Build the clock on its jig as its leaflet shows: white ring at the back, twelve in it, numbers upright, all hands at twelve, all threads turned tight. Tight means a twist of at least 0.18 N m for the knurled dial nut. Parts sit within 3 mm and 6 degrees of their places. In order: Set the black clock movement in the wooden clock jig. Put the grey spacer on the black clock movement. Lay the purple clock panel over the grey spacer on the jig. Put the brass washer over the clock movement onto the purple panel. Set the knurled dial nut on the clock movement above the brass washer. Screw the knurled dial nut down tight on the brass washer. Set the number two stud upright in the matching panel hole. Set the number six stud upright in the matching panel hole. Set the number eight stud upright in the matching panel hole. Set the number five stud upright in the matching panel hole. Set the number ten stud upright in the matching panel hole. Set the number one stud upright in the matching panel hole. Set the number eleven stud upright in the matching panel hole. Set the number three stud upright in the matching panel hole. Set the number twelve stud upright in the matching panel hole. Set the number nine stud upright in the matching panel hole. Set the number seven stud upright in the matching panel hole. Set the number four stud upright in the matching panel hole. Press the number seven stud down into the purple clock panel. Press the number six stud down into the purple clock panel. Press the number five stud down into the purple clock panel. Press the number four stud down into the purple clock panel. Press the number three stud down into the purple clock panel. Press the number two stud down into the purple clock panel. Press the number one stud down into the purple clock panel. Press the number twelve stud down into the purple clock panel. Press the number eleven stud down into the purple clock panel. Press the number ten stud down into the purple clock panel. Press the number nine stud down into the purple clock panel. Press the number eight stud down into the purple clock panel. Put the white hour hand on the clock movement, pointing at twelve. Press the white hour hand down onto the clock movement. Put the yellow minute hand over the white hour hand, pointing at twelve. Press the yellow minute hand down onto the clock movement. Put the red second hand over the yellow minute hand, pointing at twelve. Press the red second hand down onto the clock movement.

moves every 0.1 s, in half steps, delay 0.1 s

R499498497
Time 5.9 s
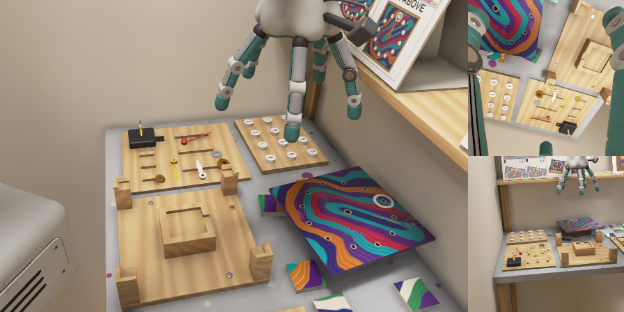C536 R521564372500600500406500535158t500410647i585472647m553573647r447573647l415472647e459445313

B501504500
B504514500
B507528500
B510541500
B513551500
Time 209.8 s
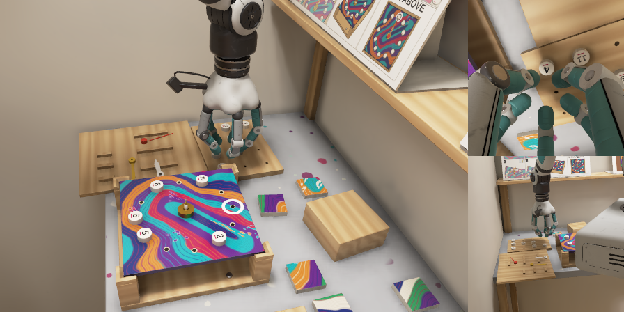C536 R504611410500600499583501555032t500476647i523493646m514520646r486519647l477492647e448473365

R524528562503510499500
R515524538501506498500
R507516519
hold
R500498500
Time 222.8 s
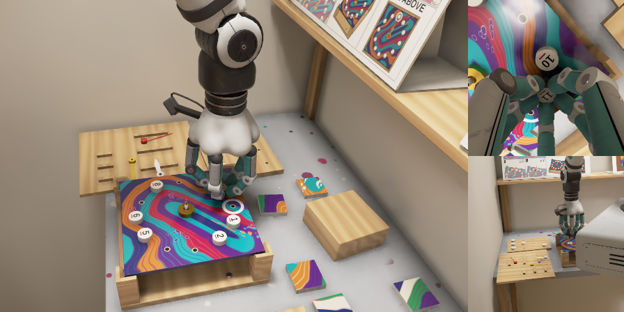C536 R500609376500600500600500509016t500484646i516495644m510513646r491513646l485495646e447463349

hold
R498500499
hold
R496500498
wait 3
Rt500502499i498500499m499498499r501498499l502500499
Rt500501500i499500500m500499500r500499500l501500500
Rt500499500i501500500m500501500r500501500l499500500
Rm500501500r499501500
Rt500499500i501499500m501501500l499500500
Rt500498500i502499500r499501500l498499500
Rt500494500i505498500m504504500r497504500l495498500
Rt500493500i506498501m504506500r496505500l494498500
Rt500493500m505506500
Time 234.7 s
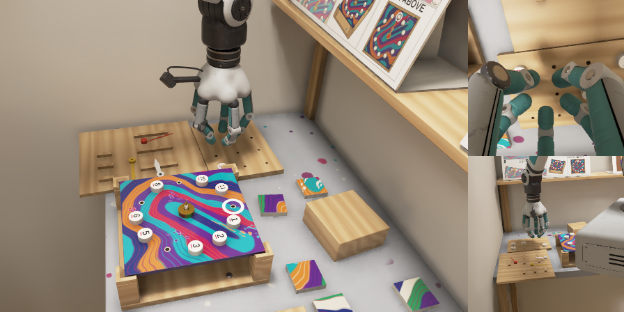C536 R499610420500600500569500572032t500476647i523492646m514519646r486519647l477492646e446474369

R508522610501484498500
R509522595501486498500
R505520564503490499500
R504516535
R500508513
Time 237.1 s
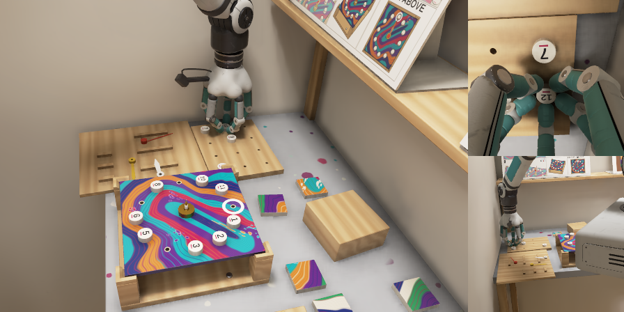C536 R501622446500600500563500577018t500482645i517495644m510514644r490514644l483495644e448498384

Rt500494503i504498503m504505503r496505503l495498503
R499502497t500497501i500500501m500500501r500500501l500500501
Ri497501501m498497501r502497501l503501501
Ri496502500
Ri495502500m497496500r503496500l505502500
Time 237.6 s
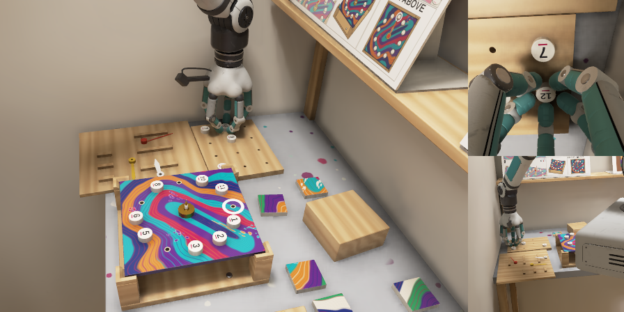C536 R502622446500600500563500577024t500479646i518494647m512516647r489515647l482494647e448498384

Rl503502499
Rt500503499i495502497m497496497r503496497l505502497
Rt500504498i494502496m496495496r504495496l506502496
hold
hold
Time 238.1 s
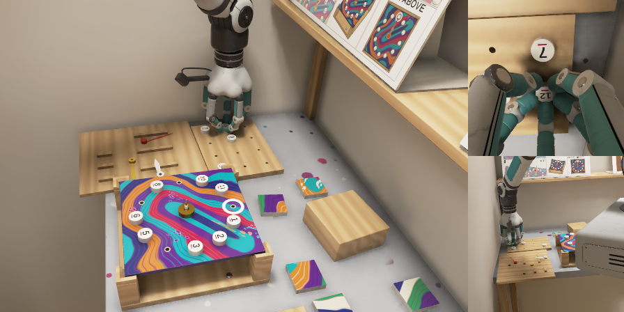C536 R502622446500600500563500577017t500481645i516495646m509512646r491512646l484495646e448498384

hold
R497500496
R497492496
R499480497
R499468497
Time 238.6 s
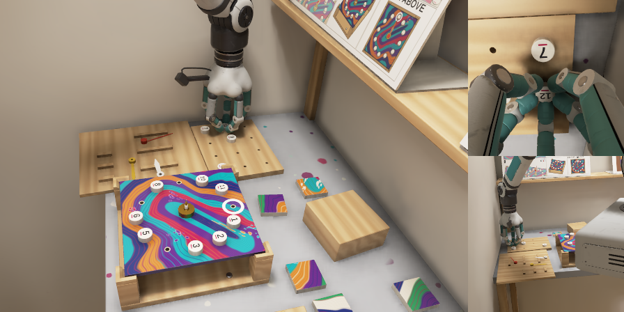C536 R501621446500600500563500577016t500481645i516494646m509512646r491512646l485494646e448498384

R500464482
R502466448
R503470413
R505472392t500501500
R505472385
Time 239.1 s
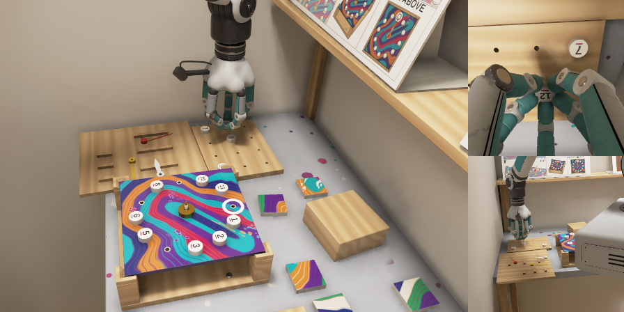C536 R502613433500600500563499577016t500481645i516494646m509512646r491512646l485494646e447487378

R505474385
R505474385497502501500i494503497l505503497
R504474383
R504474383
R505476385500502500500
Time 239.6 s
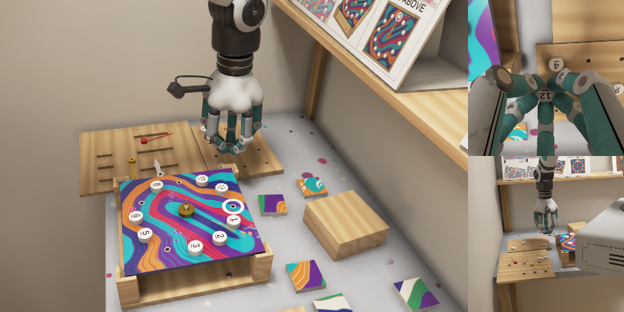C536 R504607402500600500564500577016t500481645i516494646m509512646r491512646l484495646e447471362

R504476387
R504476389
R504484398
R502500421
R501516447
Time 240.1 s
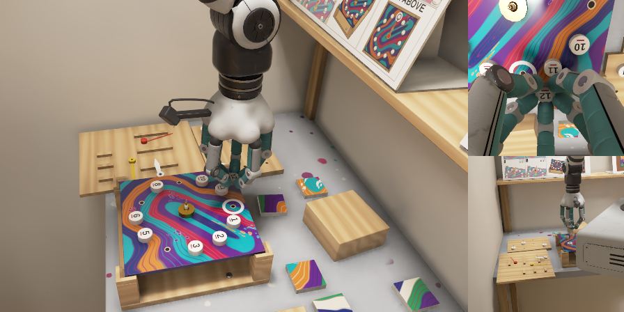C536 R505602373500600501565499576016t500481645i516494646m509512646r491512646l484495646e446461346

R499524473
R499524488
hold
R498502499
Ri495504497
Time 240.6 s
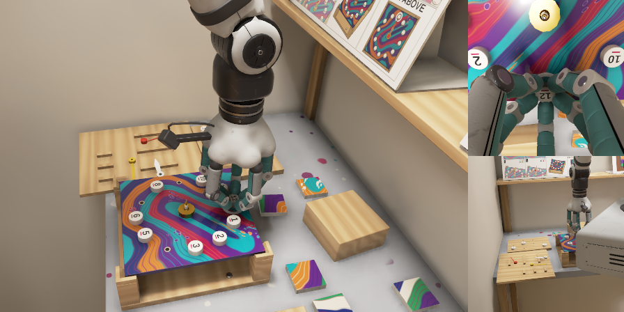C536 R506607368500600500565500576016t500481645i516494646m509512646r491512646l484495646e449463344

hold
hold
Ri494503497
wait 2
R498502499500504500500
R498506499500506500500
R498508499
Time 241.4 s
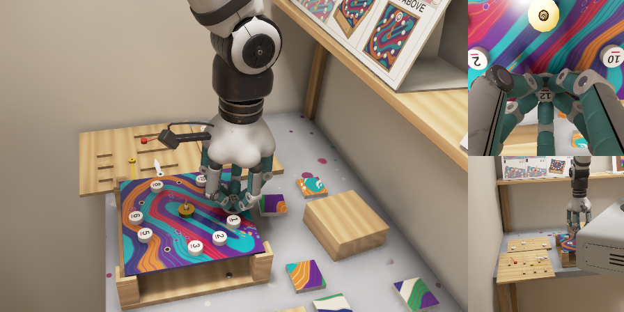C536 R505607368500600500566500576016t500481645i516495646m509512646r491512646l484495646e449463344

R498506499m497497498
R498504499
R498500499
hold
hold
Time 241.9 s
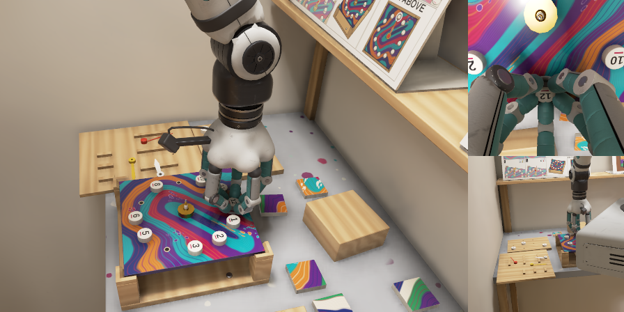C536 R505609368500600500567500575016t500482645i516495646m509512646r491512646l484495646e450464345

Ri496502498m498497498r502497498l504502498
Ri499501499m499499499r501499499l501501499
Rt500499500i501500500m500501500r500501500l499500500
hold
Rt500498500i501500500m501501500r500501500l499500500
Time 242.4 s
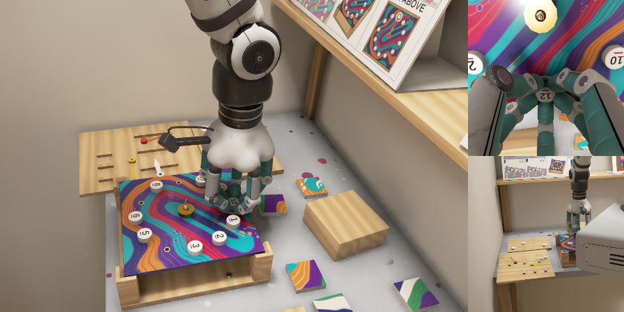C536 R505609368500600500567500575018t500481645i517494646m509513646r490513646l484494646e450464345

Rr499501500
Rt500497500i503499500m502502500r498502500l497499500
Rt500497500i503499500m502503500r498503500l497499500
Ri505498500m503505500r497505500l495498500
Rt500499501m503504500r497504500
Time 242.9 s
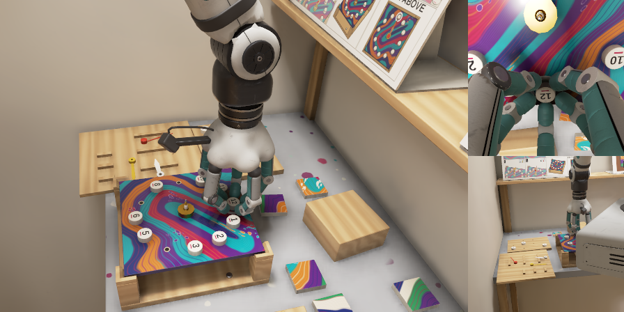C536 R505609368500600500567500575024t500478645i519494646m511515646r489515646l481494646e450464345

Rt500499501r498503500
Rm501502501
R498494499
R498482504
R498470514500498500500
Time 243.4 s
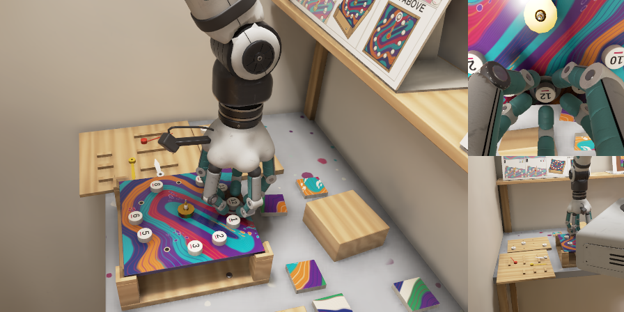C536 R505608368500600500567500575031t500476646i523492646m514520647r486519646l477492646e450464345

R497476554500490500500t500499500
R498490594500484500500l499500500
R499506619500480500500
R498516625500478500500
R496520626501476498500
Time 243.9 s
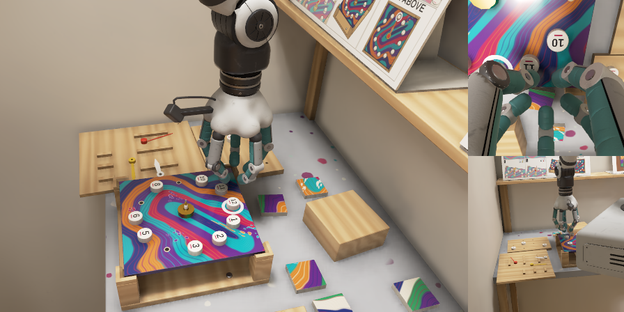C536 R505605386500600500559500581032t500475646i523492646m514520647r486519646l477492646e448465353

R497520624503476499500
R498520625502476501500
R499522623502478501500
R497522609503480499500
R497522587503484499500
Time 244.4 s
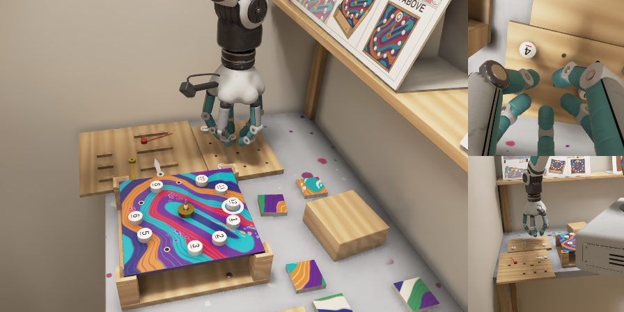C536 R505611420500600499540501592032t500475646i523492646m514520647r486519646l477492646e449480371

R499524555501490498500
R499526526
R500516509503498499500
hold
hold
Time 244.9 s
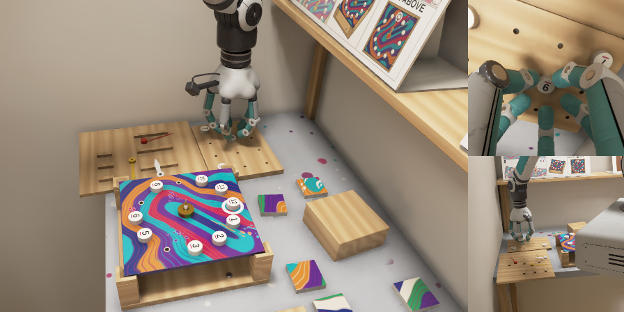C536 R505617434500600500532500595032t500475646i523492646m514520647r486519646l477492646e449490378

hold
R499508497t500501500i499501500m499498499r500499500l501500500
R499520497t500499500i500501500r500500501l500501500
R499524497t500503499i495502498m496494497r503496498l505502498
R499520497t500501500i499500500m500499500r501500500l500500501
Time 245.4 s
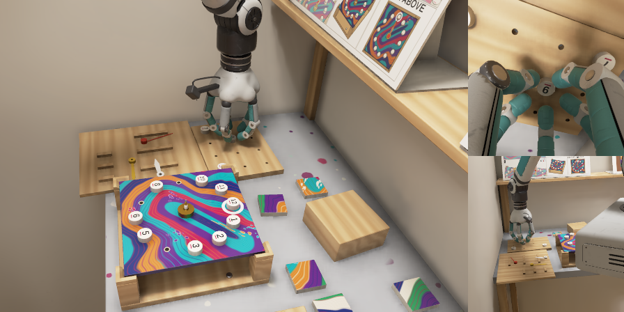C536 R505620434500600500531500595031t500476646i523493646m513519646r486519646l477492646e450491378

R499512497500500500500t500499500r500499500l500499500
Rt500504499i494502498m497496498r504495498l506502498
Rt500508497i487504494m492490494r508489494l512504494
Rt500511494i484505491m490487491r510486491l515505491
Rt500508496i488504493m493490494l511504494
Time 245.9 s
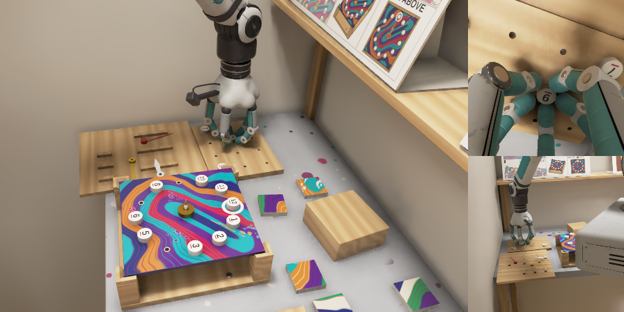C536 R505622434500600500531500595019t500481645i516495644m510513644r490513644l484495644e451493379

Rt500501499i495502497m497496498r503496497l504502498
Rt500497502i501500501m501501501r500501501l498500502
R499494497l499500501
R499488497
R498480495t500501500i498501499m499499499r501498499l501501499
